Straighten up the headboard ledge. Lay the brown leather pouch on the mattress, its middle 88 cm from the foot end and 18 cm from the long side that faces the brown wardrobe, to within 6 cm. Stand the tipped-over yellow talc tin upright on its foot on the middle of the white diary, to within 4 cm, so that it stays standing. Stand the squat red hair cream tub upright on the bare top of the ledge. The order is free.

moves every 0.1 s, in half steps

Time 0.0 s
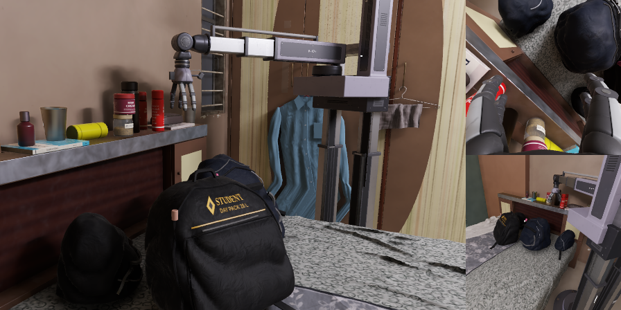C510 R450517625500600500549500413126t518426647i518574647m482574647r482426647e472456636

hold
R500500506499504498500t500506500i500494500m500494500r500506500
R500500515495512494500t500512500i500489500m500489500r500511500
R499500525490522491500t500504501i500494502m500494502r500506502
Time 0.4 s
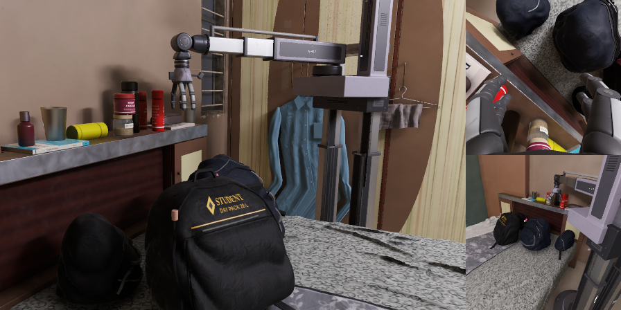C510 R450517626502600498544497410114t518435647i518565647m482565647r482435647e471456638

R500498535486528490500t500511502i500482503m500482503r500518503
R500496540485532487500t500500499i500498499m500498499r500502499
R501494544486536485500i500502498m500502498r500498498
R500494542486536485500t500499498i500505497m500505497r500495497
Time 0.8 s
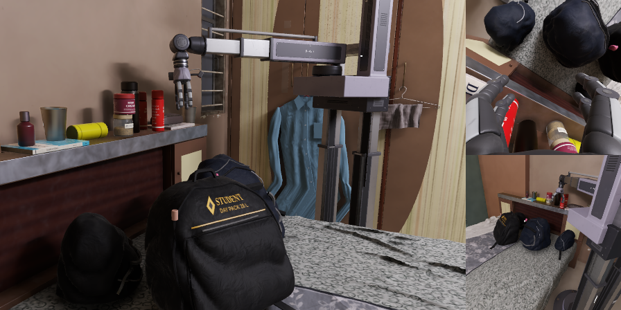C510 R451516633509599487524486404107t518437647i518560648m482560648r482440648e468456651

R500492542486534485500t500508501i500488501m500488501r500512501
R500490542486534485500t500502500i500500499m500500499r500500499
R499490544486536485500
R499490544488536486500
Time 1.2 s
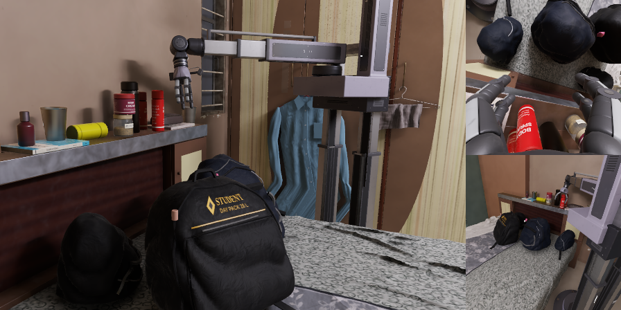C510 R451514643515595473494473404105t518439647i518560647m482560647r482440647e466456665

R500488542487534488500i500503500m500503500r500497500
R500488542487536488500t500499500
R499488544490536486500
R497488543490536486500
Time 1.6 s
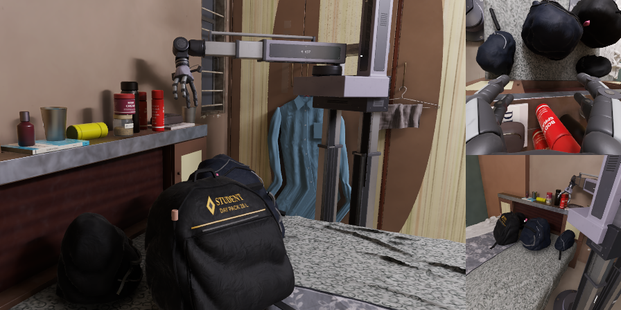C510 R451512651515591461468467411108t518438647i518562647m482562647r482438647e466456679

R495488542490536486500
R493486542490536486500
R494486540490536486500
R490488541491536487500
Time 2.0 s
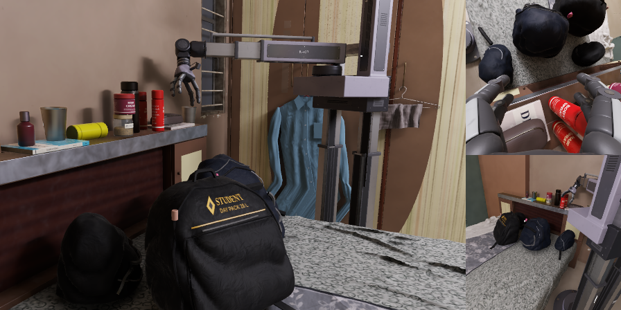C510 R449509659512586451443465426108t518438647i518562647m482562647r482438647e467456691

R488488540491536487500
R484488539491536487500
R482488538491538487500
R481490536493538488500
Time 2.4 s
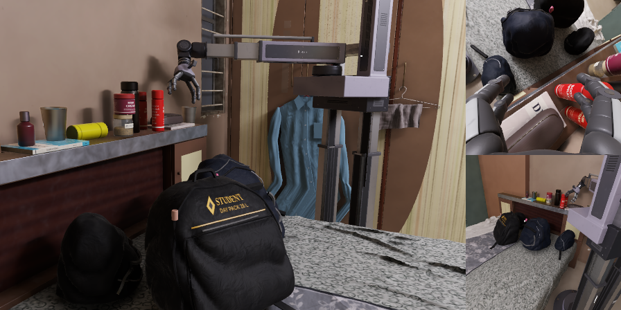C510 R446506667506582443422468446108t518438647i518562647m482562647r482438647e467456702

R477490535493538488500
R475492534493536488500
R470492535494538486500
R469492532494536486500
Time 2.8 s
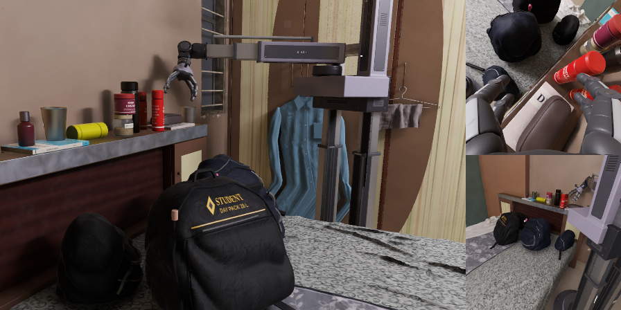C510 R440504674498579439408474470108t518438647i518562647m482562647r482438647e467456711

R467492532494538486500
R466494529494538486500
R466496529496538486500
R465496531495536488500
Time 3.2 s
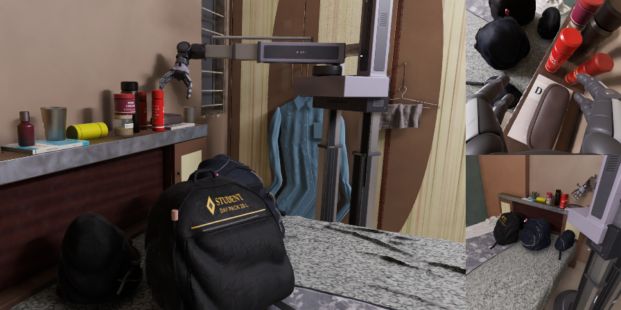C510 R433503680489577437401483496108t518438647i518562647m482562647r482438647e465456717

R467496532496536486500
R469498532496536486500
R467500532496538486500
R470500529495536488500
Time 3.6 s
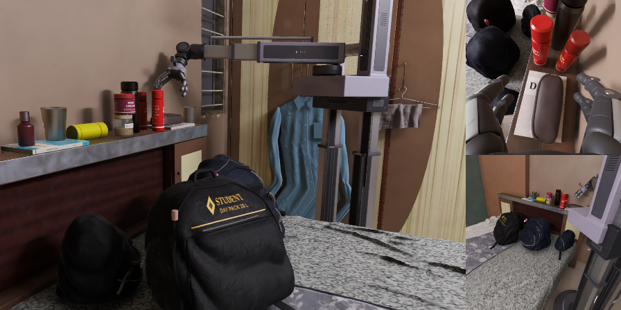C510 R426503687481577439403493523108t518438647i518562647m482562647r482438647e463455722

R473500525495530488500
R481502521497524491500
R485502516497518495500
R491500508499510498500
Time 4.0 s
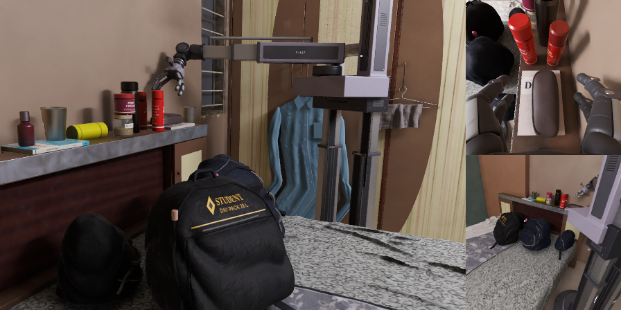C510 R423503691476577440407499537108t518438647i518562647m482562647r482438647e462456725

hold
R500500500
hold
R500500500
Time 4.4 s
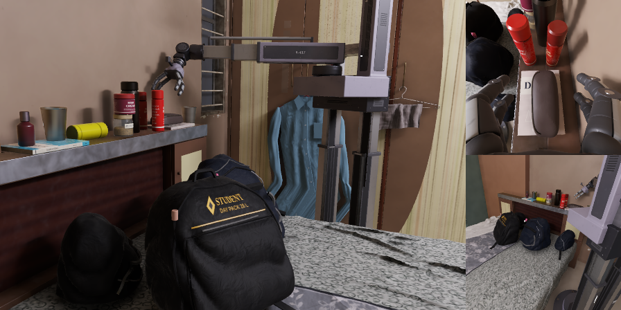C510 R422503691475577441408500538108t518438647i518562647m482562647r482438647e462456726

R500504500
R500514500e500514500
R500530500e500530500
R500544500e501542498
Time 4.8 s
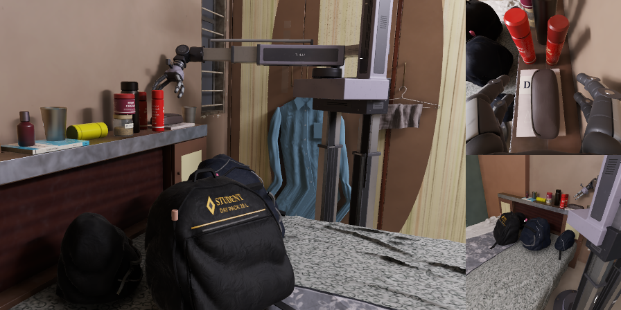C510 R422507691475577441408500538108t518438647i518562647m482562647r482438647e462458726

R500556500e499548496
R500560500e498548493
R500560500e497548495
R500558500e499546498
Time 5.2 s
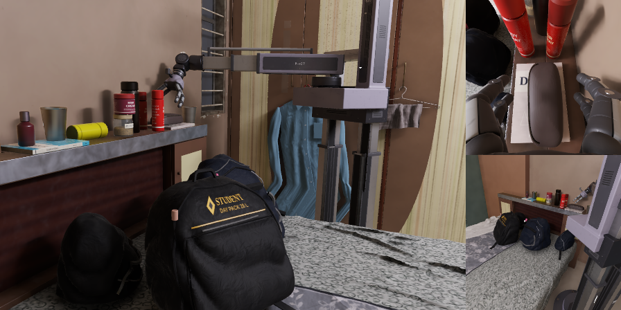C510 R422518691476578442408500538108t518438647i518562647m482562647r482438647e462469725

R500552500e500546500
R500554500e500546500
R500554500e500548500
R500554500e501546498
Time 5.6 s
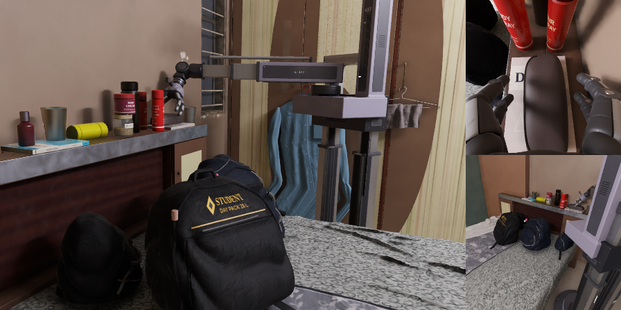C510 R422528691476578442408500538108t518438647i518562647m482562647r482438647e462479725

R500554500e500546500
R500546500e501546502
R500536500e503540505
hold
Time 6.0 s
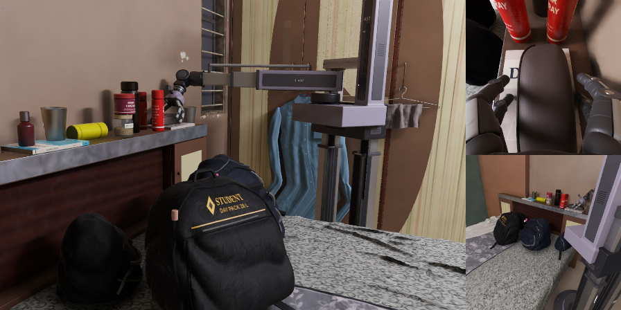C510 R422535691475577441408500538108t518438647i518562647m482562647r482438647e462488725

hold
hold
R497500503t500506500i500496500m500496500r500504500
R496502505t500509500i500490500m500490500r500510500
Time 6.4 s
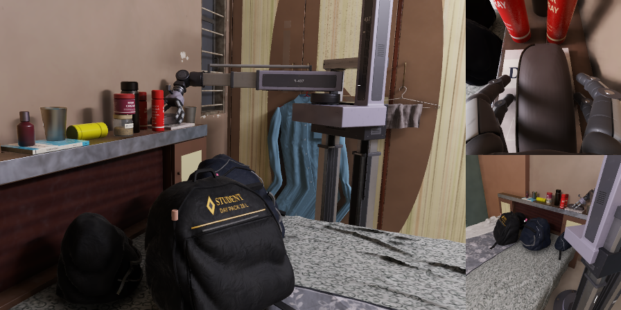C510 R422536692475577441408500538102t518441647i518560647m482560647r482440647e462489726

Rt500512500i500489500m500489500r500511500
R499500502i500489500m500489500r500511500
Rt500505500i500489500m500489500r500511500
Rt500504500i500488500m500488500r500512500
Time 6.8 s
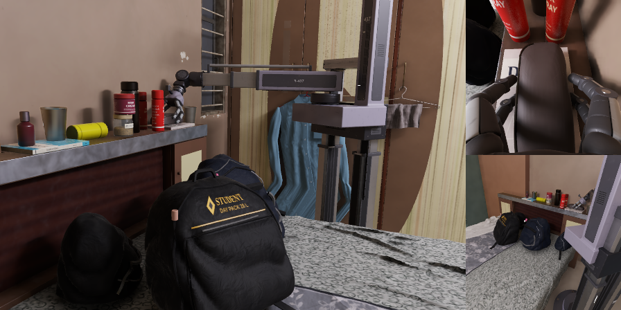C510 R422536692475577441408500538080t518451647i518547647m482547647r482453647e462489726

Rt500506500i500488500m500488500r500512500
Rt500508500i500495500m500495500
Rt500509500i500495500m500495500r500505500
Rt500509500r500499500
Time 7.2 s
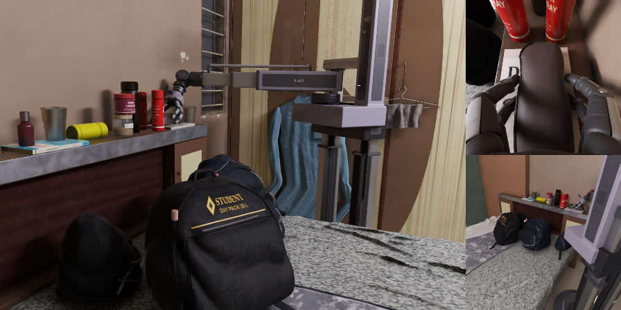C510 R422536692475577441408500538070t518456647i518542647m482543647r482457647e462489726

Rt500505500
Rt500505500
Rt500500499r500499500
hold
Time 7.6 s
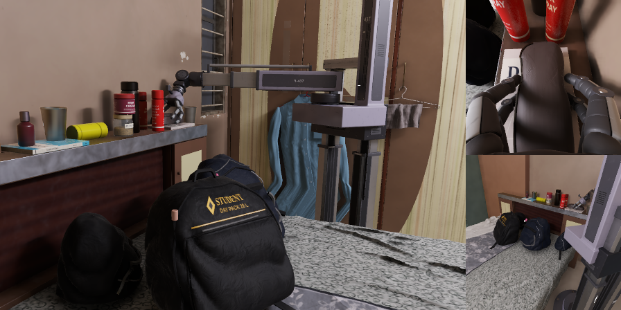C510 R422536692475577441408500538068t518458647i518542647m482543647r482454647e462489726

Rm500500499
Rt500507500i500492499m500492499r500509500
Rt500515499i500482497m500482497r500519498
Rt500520497i500475495m500474495r500527496
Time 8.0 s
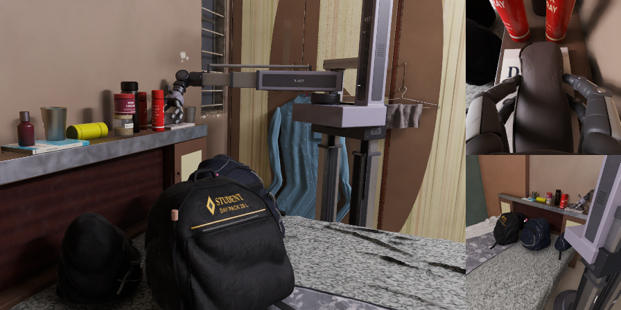C510 R422536692475577441408500538058t518462646i518536646m482537646r482459647e462489726

Rt500519497i500475495m500474495r500526496
Rt500518497i500478495m500477496r500523496
Rt500513498i500485497m500484498r500515498
Rt500510499i500490498m500489499r500510499
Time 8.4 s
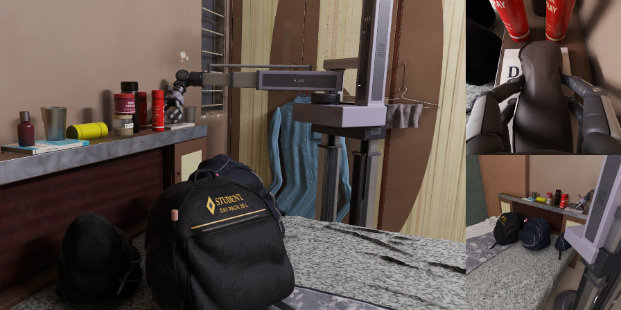C510 R422535692475577441408500538045t518468646i518529646m482530645r482467646e462489726

Rt500507499i500492499m500492500r500507499
Rt500505500i500494500m500494500r500505500
Rt500504500i500496500m500494500r500504500
Ri500496499m500495499r500503500
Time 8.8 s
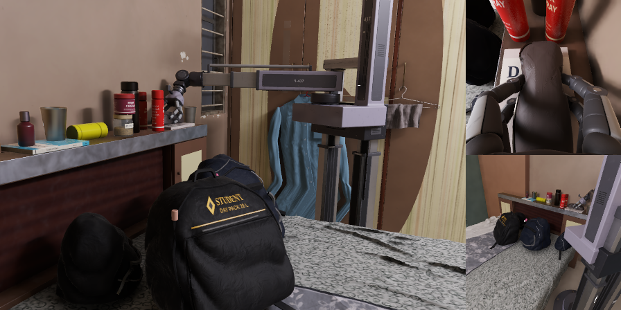C510 R422536692475577441408500538049t518467647i518532647m482534647r482464647e462489726

Rt500504499i500496499m500495499r500503499
R500498500498500501500t500508498i500491498m500490498r500508499
R500492500493502502500t500509498i500488497m500487498r500511498
R500484500488500505500
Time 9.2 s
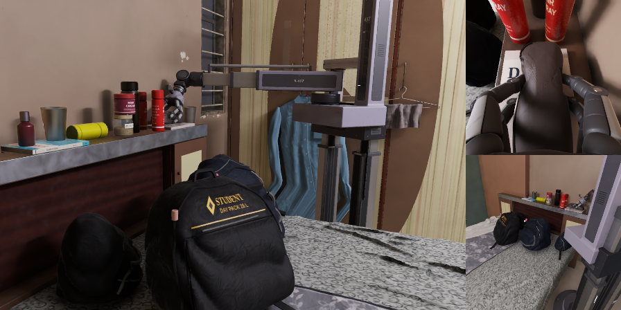C510 R422535692474575439408500539047t518468647i518531646m482532646r482465646e462489727

R502474501483500507500i500489498
R514468494479496508500
R540466479479490508500r500508499
R567474460485482508500t500508498m500491498
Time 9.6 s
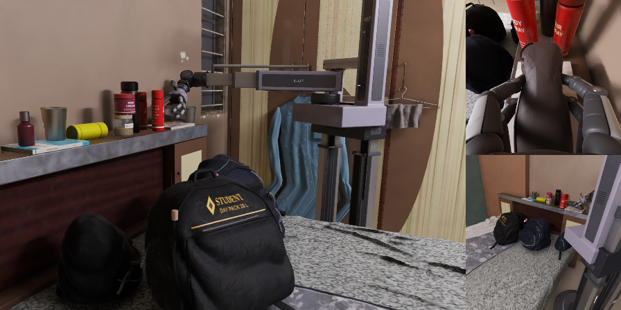C510 R427528689474564428406500534045t518469646i518530646m482530646r482467646e466489730

R585490447494478505500r500508499
R598502440502476501500t500508499
R600508439504474499500i500490498
R598508438506474500500
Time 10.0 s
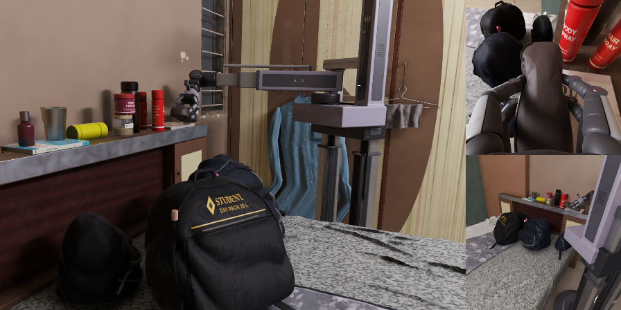C510 R446528676485565425402498518044t518470647i518530646m482530646r482467646e479489722

R598510438506472500500m500491498r500508499
R600510439506472500500t500508498
R600510439506472500500
R598512440507472498500i500490498
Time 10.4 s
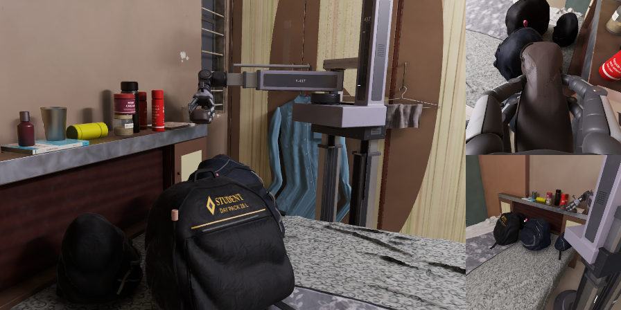C510 R467531663500568427400498498043t518470646i518530646m482529646r482468646e491489711

R597512438507470498500
R597510438507470498500
R597510438507470498500
R601510437507468498500
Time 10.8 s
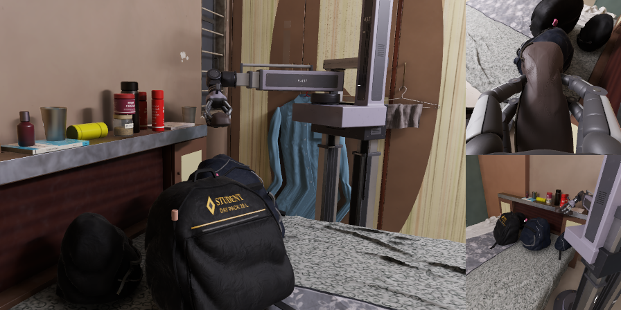C510 R488533651515572433403500477043t518470646i518530646m482529646r482468646e502489698

R597508438507468498500
R599506436505468497500
R599504436503468497500
R597502438503470497500
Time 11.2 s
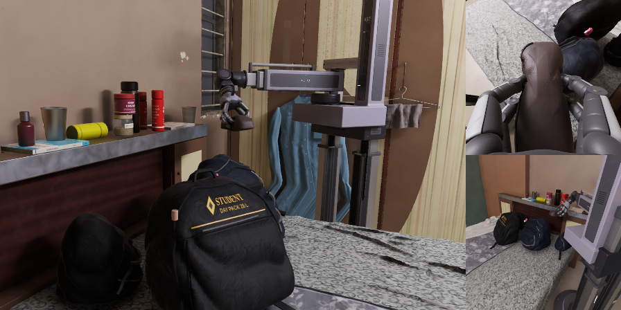C510 R508534638531574441410502456043t518470646i518530646m482529646r482468646e512489683

R597500438501470496500
R599500436501470496500
R597498438501470496500
R601498437501470496500
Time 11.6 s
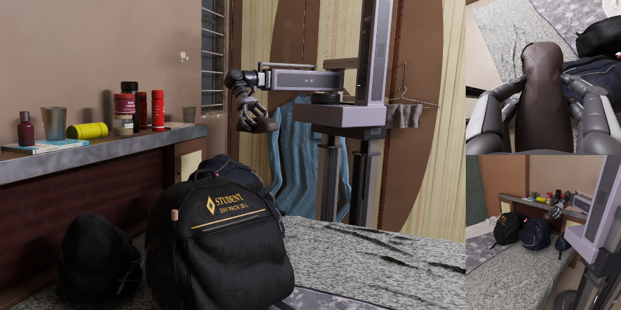C510 R526534626543575449420505440043t518470646i518530646m482529646r482468646e523489669

R600498439501470496500
R599498443501470496500
R602498441501470496500
R601498443501472498500
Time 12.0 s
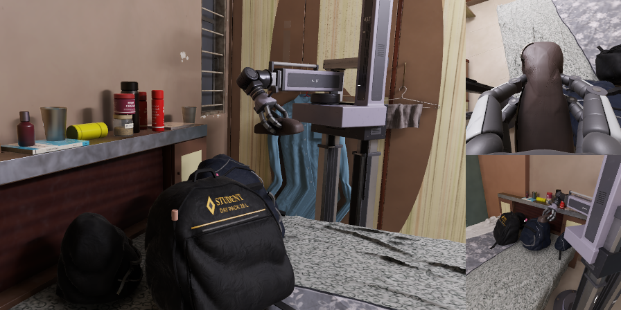C510 R550534613555574462437507423043t518470646i518530646m482529646r482468646e534489653

R603498444501472498500
R606498447501472498500
R605500451500472500500
R610500454500472500500
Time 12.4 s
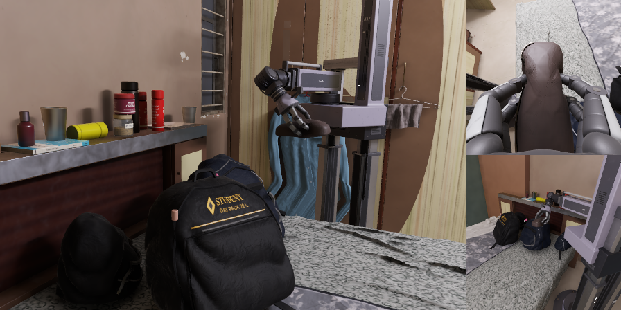C510 R573535602561575475454508412043t518470646i518530646m482529646r482468646e549489639

R607500458500474500500
R608500462498476499500
R611500465498476501500
R614500470498476501500
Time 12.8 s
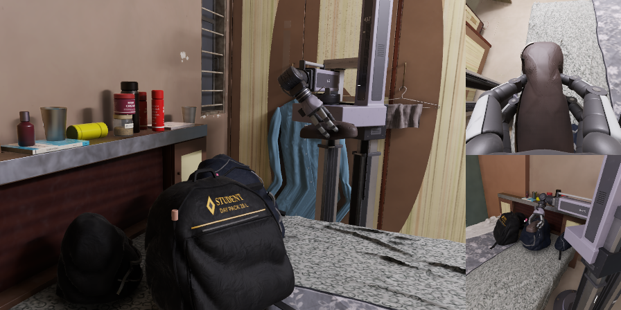C510 R593535595564575484468507405043t518470646i518530646m482529646r482468646e565489627

R612500476496476501500
R615500481496478501500
R616500483496478501500
R619500488496478501500
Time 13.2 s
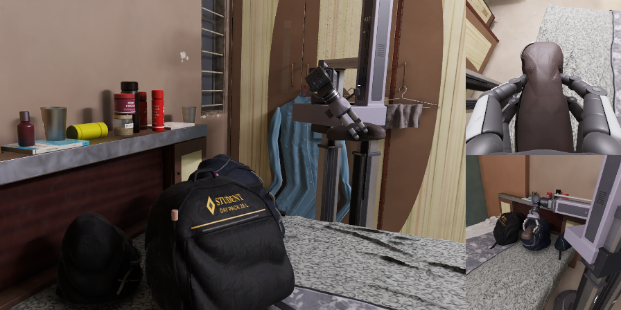C510 R619535591565576495487504401043t518470646i518530646m482529646r482468646e584489619

R616500490496480501500
R609500494496482501500
R597500496496484501500
R576500498496486501500
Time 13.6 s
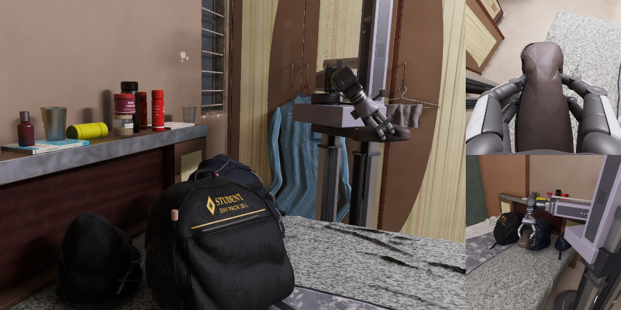C510 R639536590564577500498502400043t518470646i518530646m482529646r482468646e602489614

R557500499496490499500
R534498498
R515498500499498498500
hold
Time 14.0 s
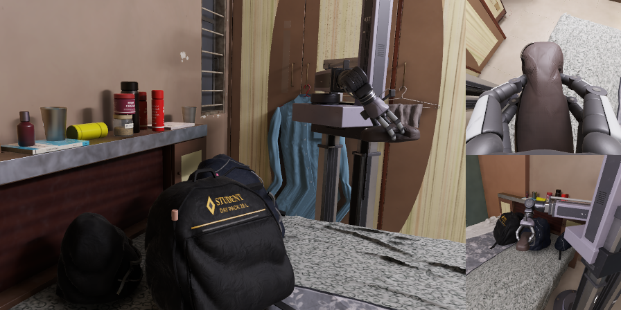C510 R647536589564577502503500400043t518470646i518530646m482529646r482468646e609489613

hold
R500502500500500500500
R500504500
R500510500e500510500
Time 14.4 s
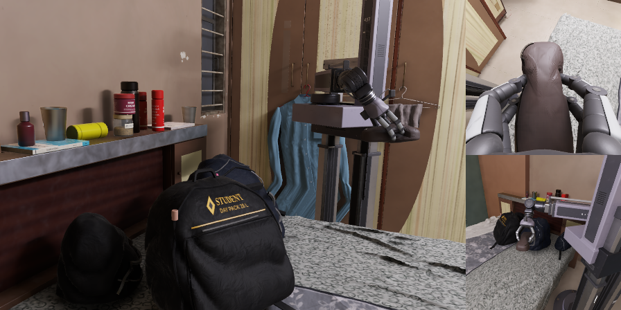C510 R647536589564577502503500400043t518470646i518530646m482529646r482468646e609489613

R498518499e500518500
R500526500e500526500
R500530500e500530500
R500538500e500538500
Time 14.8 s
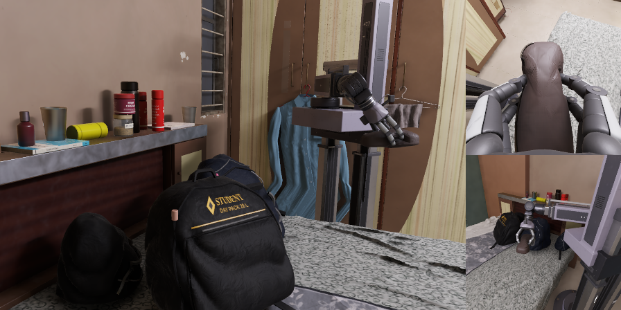C510 R647541589564577502503500400043t518470646i518530646m482529646r482468646e609493613

R500546500e500544500
R500552500e502548501
R500558500e504548501
R500560500e506548502
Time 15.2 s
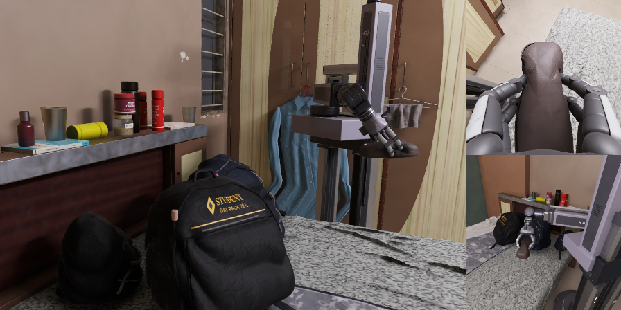C510 R647552589563577502503500400043t518470646i518530646m482529646r482468646e609503613

R500556500e504546501
R500556500e502546501
R498552499e500546500
R500556500e502548501
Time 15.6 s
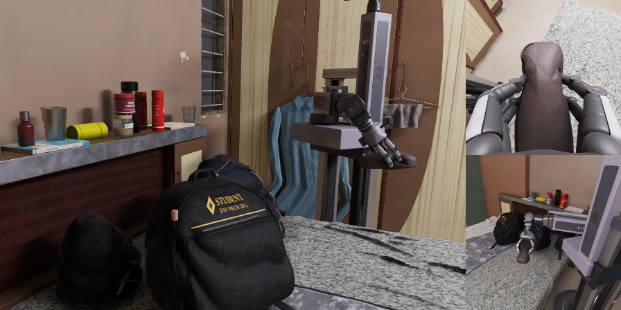C510 R647562589563578502503500400043t518470646i518530646m482529646r482468646e609513613

R500556500e502546501
R500554500e502546501
R500554500e500546500
R500554500e500546500
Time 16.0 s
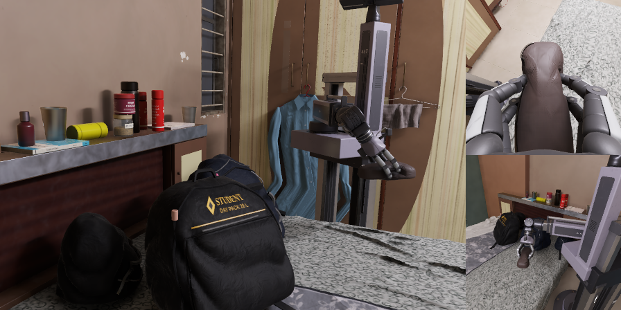C510 R647572589563578502503500400043t518470646i518530646m482529646r482468646e610523613

R500554500e502546501
R498556499e502548501
R499556502e502546501
R499552502e500546500
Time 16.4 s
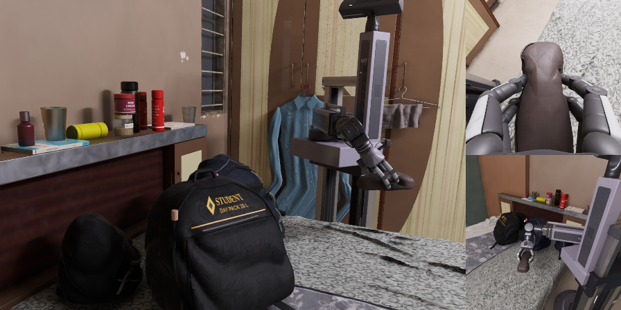C510 R647582590563578502503500400043t518470646i518530646m482529646r482468646e610533613

R500554500e500546500
R500556500e501548498
R500556500e502548501
R500556500e502548501
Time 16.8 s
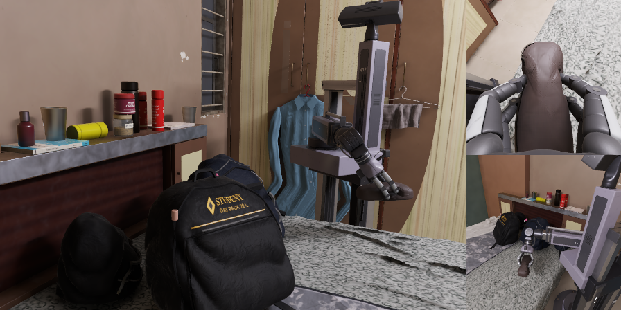C510 R647592590563578502503500400043t518470646i518530646m482529646r482468646e610543613

R498556499e500548500
R500554500e500546500
R500554500e500548500
R500552500e500546500
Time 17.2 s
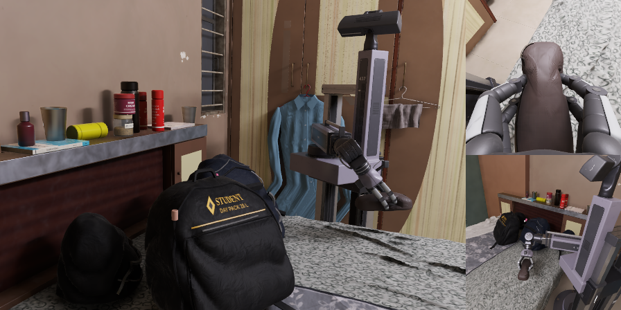C510 R647602590563578502503500400043t518470646i518530646m482529646r482468646e609553613

R500556500e502548501
R500556500e502546501
R500556500e502546501
R500554500e500546500
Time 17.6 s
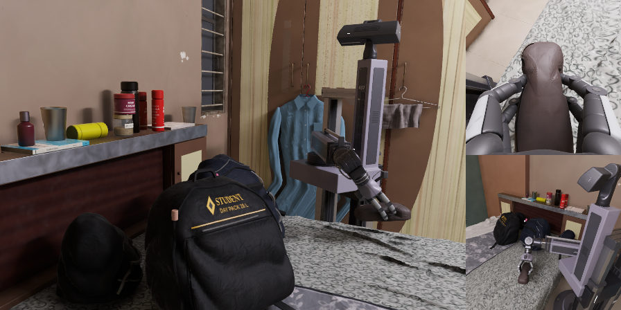C510 R647612590563578502503500400043t518470646i518530646m482529646r482468646e610563613

R500554500e500548500
R500554500e500548500
R500554500e500546500
R500554500e500548500
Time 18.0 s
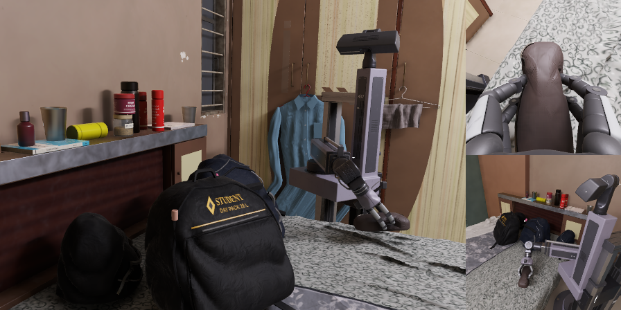C510 R647622589563578502503500400043t518470646i518530646m482529646r482468646e609573613

R500552500e498548499
R498546499e496548499
R498538499e496542501
R500528500e498530499
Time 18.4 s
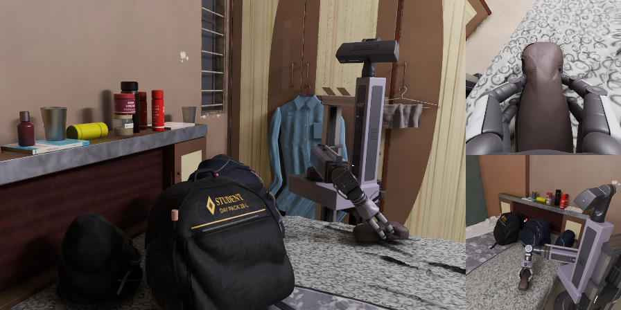C510 R647630589564576502503500400043t518470646i518530646m482529646r482468646e609583613

R500518500e500518500
R500512500m500491499e500510500
hold
hold
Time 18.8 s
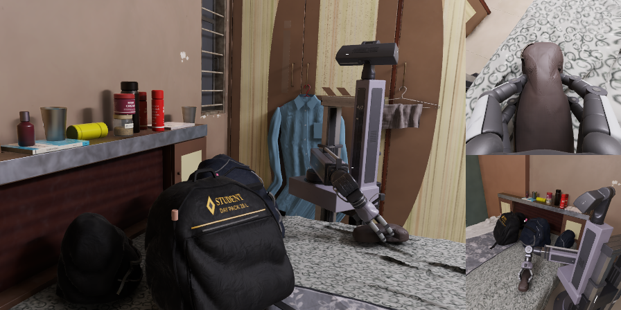C510 R647632589565576502503500400043t518470646i518530646m482533646r482465646e609585613

hold
hold
R500500500
hold
